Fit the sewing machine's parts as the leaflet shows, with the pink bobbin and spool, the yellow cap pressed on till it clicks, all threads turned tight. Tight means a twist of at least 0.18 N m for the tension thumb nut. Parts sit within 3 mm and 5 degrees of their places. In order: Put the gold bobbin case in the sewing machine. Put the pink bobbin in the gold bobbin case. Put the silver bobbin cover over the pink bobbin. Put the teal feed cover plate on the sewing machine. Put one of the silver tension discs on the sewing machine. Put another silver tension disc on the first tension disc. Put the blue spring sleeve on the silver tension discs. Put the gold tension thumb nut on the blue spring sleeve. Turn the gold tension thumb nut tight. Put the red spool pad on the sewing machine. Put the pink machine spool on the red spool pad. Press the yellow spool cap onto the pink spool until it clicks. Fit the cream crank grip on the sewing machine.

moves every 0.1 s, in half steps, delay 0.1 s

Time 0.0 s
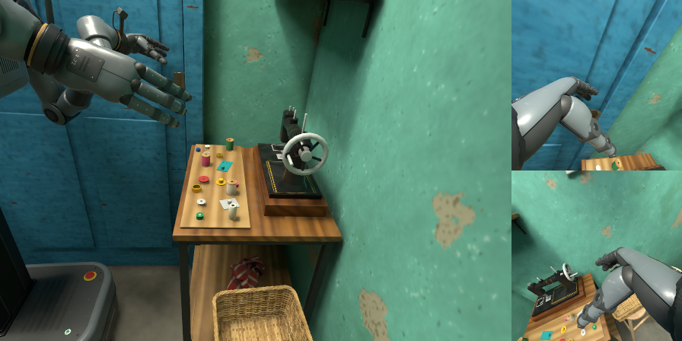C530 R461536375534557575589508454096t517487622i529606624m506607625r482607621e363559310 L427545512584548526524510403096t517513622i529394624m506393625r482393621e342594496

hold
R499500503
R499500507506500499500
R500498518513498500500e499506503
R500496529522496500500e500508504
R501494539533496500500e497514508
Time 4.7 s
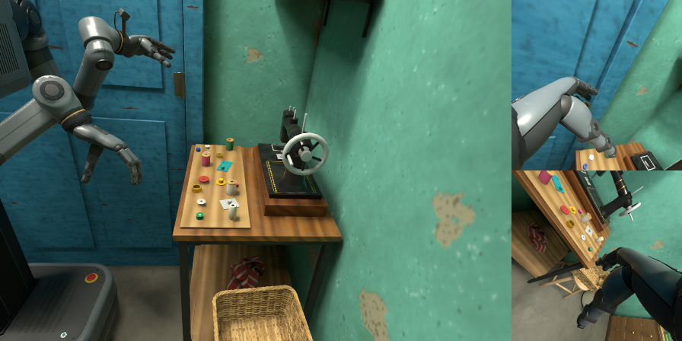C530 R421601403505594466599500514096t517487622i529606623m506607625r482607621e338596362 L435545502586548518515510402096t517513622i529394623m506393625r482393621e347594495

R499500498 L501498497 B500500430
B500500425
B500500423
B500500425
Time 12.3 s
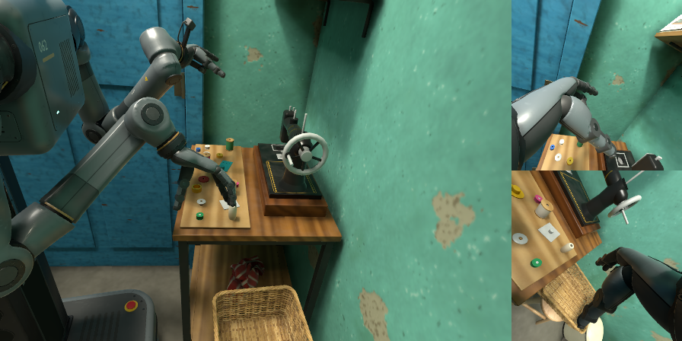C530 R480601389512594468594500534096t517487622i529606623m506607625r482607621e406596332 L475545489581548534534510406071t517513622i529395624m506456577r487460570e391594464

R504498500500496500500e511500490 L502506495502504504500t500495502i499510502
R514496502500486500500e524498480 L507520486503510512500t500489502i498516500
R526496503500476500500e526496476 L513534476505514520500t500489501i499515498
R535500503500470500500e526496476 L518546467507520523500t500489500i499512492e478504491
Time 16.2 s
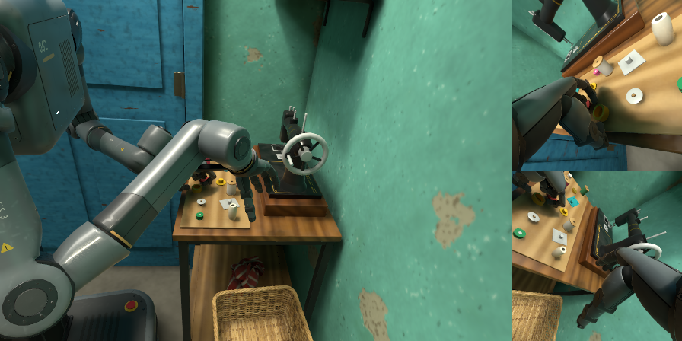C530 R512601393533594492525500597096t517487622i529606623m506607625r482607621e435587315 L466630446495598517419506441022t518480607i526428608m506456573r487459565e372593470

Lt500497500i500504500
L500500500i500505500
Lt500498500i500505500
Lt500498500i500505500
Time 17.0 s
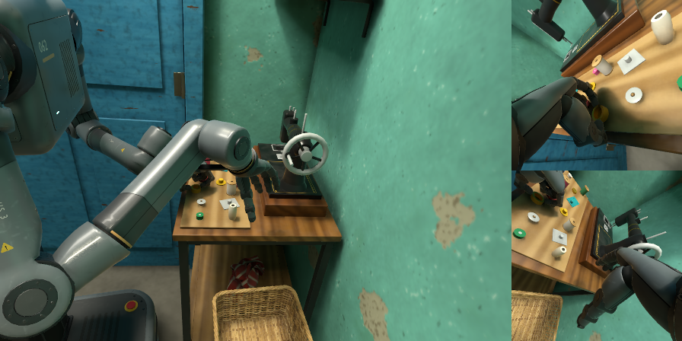C530 R512601393533594492525500597096t517487622i529606623m506607625r482607621e435587315 L466630446495598517419506441015t518476607i526434609m506456573r487459566e372593470

Lm500500497r500500497
Li500505498m500500497r500500497
Lm500500497r500500497
Lm500500497r500500497
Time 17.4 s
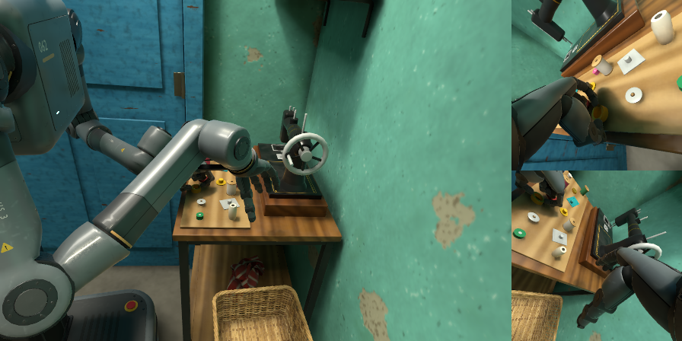C530 R512601393533594492525500597096t517487622i529606623m506607625r482607621e435587315 L466630446495598517419506441014t517475608i526434609m506456570r487459562e372593470

L500498500
L500492500m500500497r500499497
L500484500
L501472502
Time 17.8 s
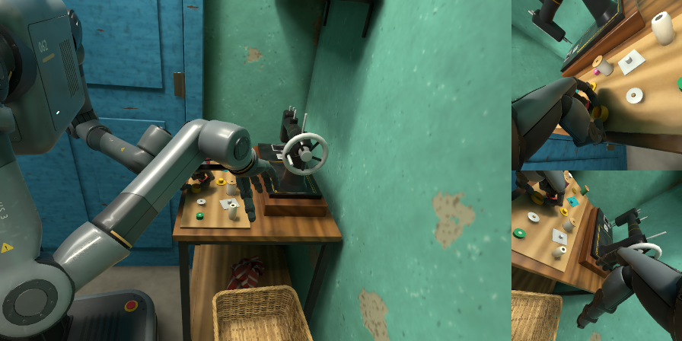C530 R512601393533594492525500597096t517487622i529606623m506607625r482607621e435587315 L466628446495598517419506441014t517475608i526434609m506456567r487458559e372593469

L503462505500502500500
L508454521500506500500e509494518
L513454542500508500500e506488532
R498500501 L522464574500514500500e496480548
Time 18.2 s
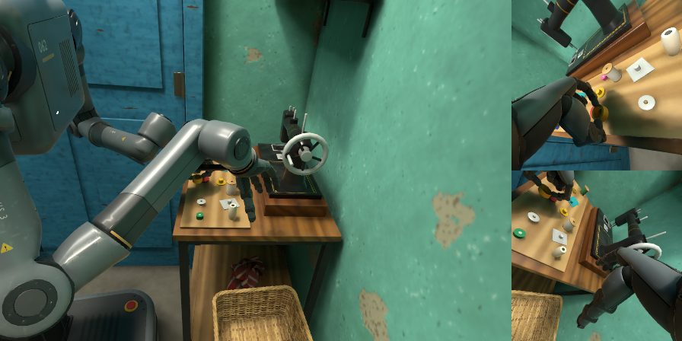C530 R512601393533594492525500597096t517487622i529606623m506607625r482607621e435587315 L467619451496598517417506444014t517475608i526434609m506456566r487458558e373592473

L530478596500518500500e491474560
L539486605500520500500e494470563
L546486602500520500500e503468558
L555486598500522500500
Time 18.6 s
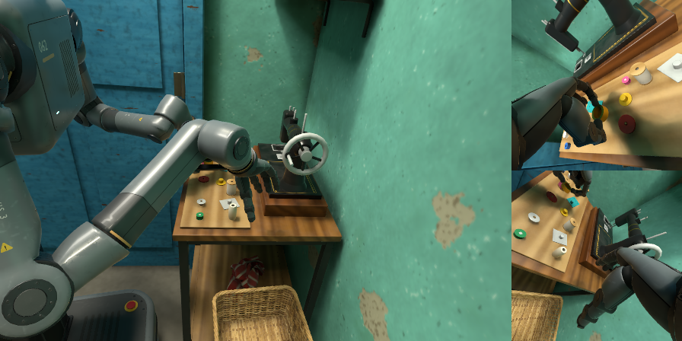C530 R512601393533594492525500597096t517487622i529606623m506607625r482607621e435587315 L475615472498598518410506457014t517475608i526434609m506456566r487458558e372586486

L564488593500522500500
L569488589500522500500
L573488585499522498500
L579490578499522498500
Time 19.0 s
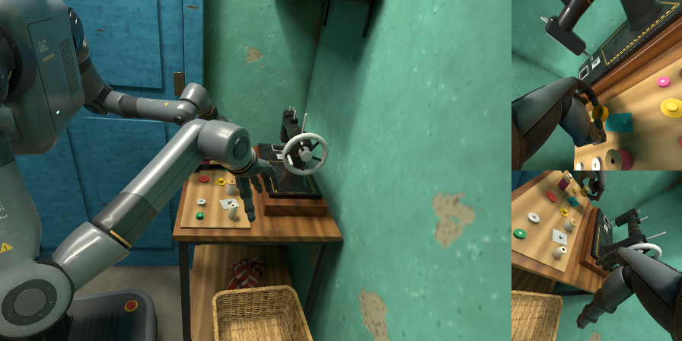C530 R512601393533594492525500597096t517487622i529606623m506607625r482607621e435587315 L490612491501598518404505473014t517475608i526434609m506456566r487458558e379579495

L586490570499524498500
L593492560502524499500
L599494550502522499500
L605498534500522500500
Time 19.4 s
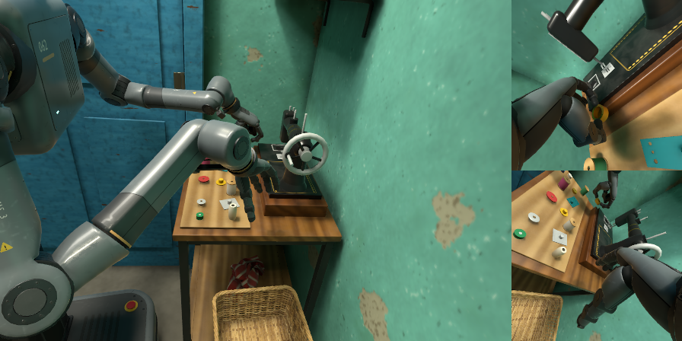C530 R512601393533594492525500597096t517487622i529606623m506607625r482607621e435587315 L509610505504598517401506490014t517475608i526434609m506456566r487458558e395573501

L608500522500522500500
L605500512502520499500
L593502505501518497500
L563516501501512497500
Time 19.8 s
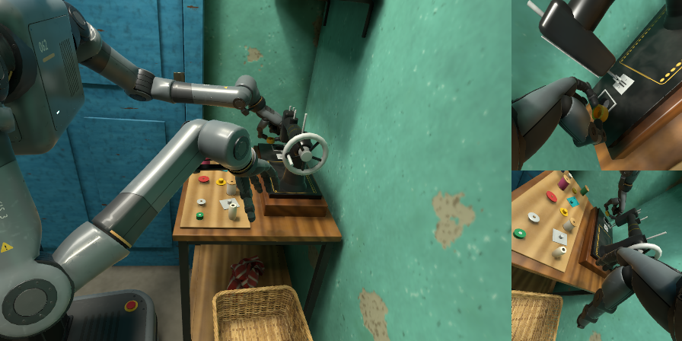C530 R512601393533594492525500597096t517487622i529606623m506607625r482607621e435587315 L531610509506598516400506504014t517475608i526434609m506456566r487458558e415567498

L530530499502506499500
L510524498
hold
L499502498
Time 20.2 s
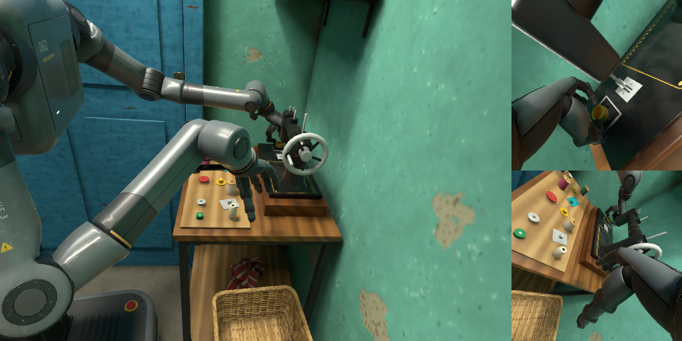C530 R512601393533594492525500597096t517487622i529606623m506607625r482607621e435587315 L536614509507598517400506507014t517475608i526434609m506456566r487458558e420566496

Lt502497499i500504499m500500499r500499500
hold
hold
hold
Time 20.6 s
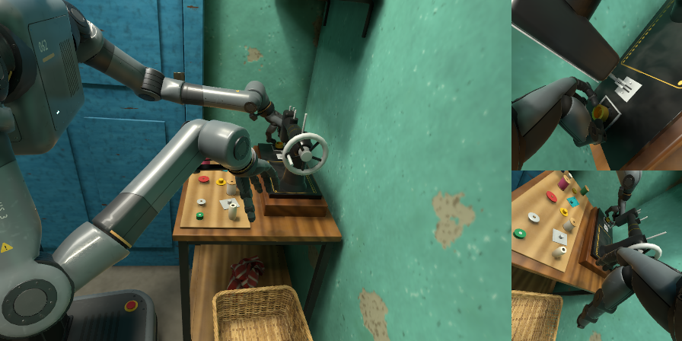C530 R512601393533594492525500597096t517487622i529606623m506607625r482607621e435587315 L536614509507598517400506507014t518475608i526434609m506456565r487458558e420566496

hold
hold
L503506496
L505512496
L503514496
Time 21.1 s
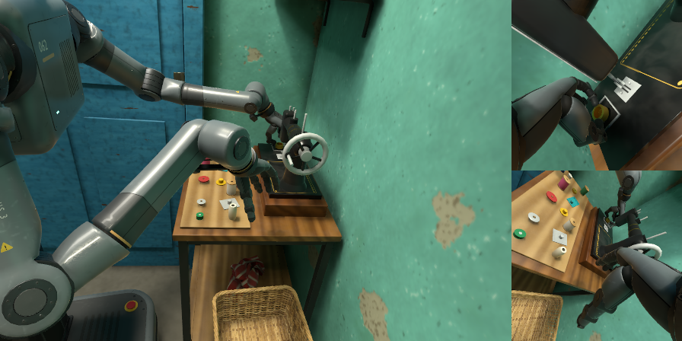C530 R512601393533594492525500597096t517487622i529606623m506607625r482607621e435587315 L536616509507598517400506507013t518474608i526435609m506456565r487457558e420567495

L500512500t500497499i500505499
Lt499498499
L500502500t499500501i500501501m500500510r500502509
Lt499497501i500504501
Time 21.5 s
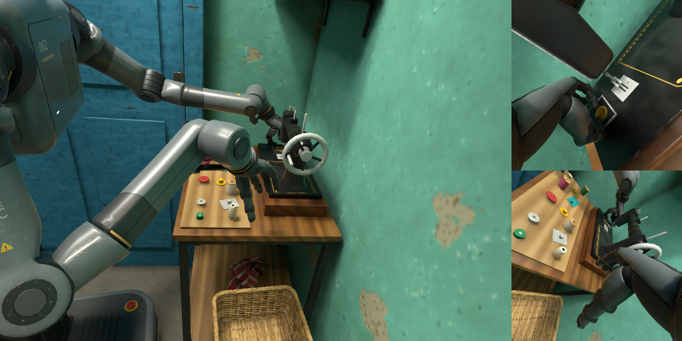C530 R512601393533594492525500597096t517487622i529606623m506607625r482607621e435587315 L536617509507598517400506507007t518471607i525440608m506456567r487458560e420567495

L500500500t499496501
Li500505500
Lt500496500i500505500
Lt500496500i499505500
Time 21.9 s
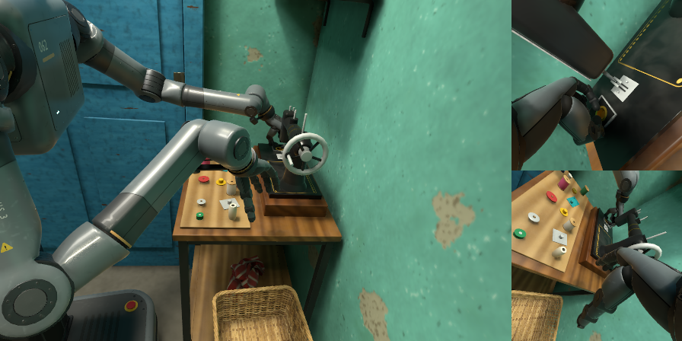C530 R512601393533594492525500597096t517487622i529606623m506607625r482607621e435587315 L536617509507598517400506507001t517467608i525445609m506456575r487459567e420567495

Lt500502500i500493500
Lt500509501i501486500
Lt500514500i502481500
Lt500512500
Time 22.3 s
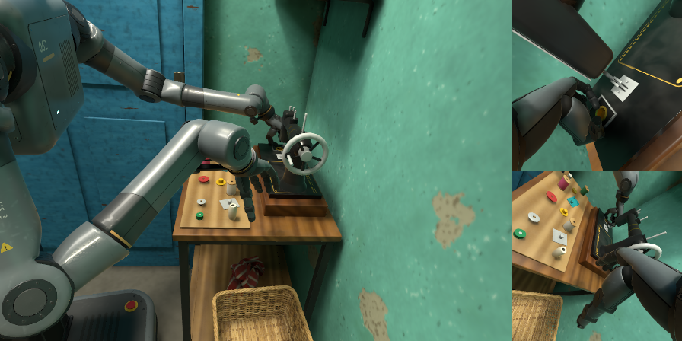C530 R512601393533594492525500597096t517487622i529606623m506607625r482607621e435587315 L536617509507598517400506507013t517474608i526434609m506456575r487459567e420567495

Lt500508500
Lt500506500
Li500499500
hold
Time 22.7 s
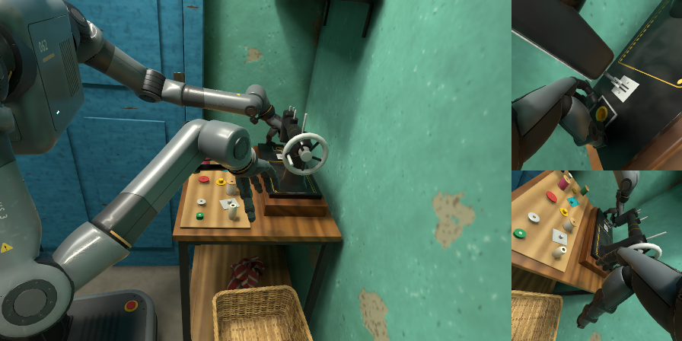C530 R512601393533594492525500597096t517487622i529606623m506607625r482607621e435587315 L537617509507598517400506507022t517480607i526427609m506456575r487459567e421567495

Lt500504500
Lt501504500
hold
Lt501504501
Lt501505501i500498501
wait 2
Lt500502500i500502499m500500499r500500499
L497502499t500499500i500504499m500500497r500500497e500516482
Le505530464
